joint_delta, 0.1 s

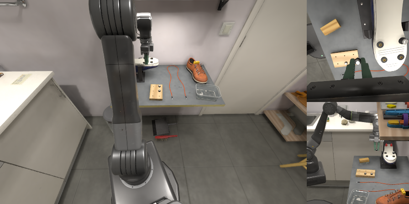R joints 19 37 61 0 83 -82, 579 -245 204, 0 0 -100, 89 -46 0, 15. Torso joints 409. Camera -95 -29 608, 61 -24 -75, -36 -93 0

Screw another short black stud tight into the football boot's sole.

R491548420500534416485
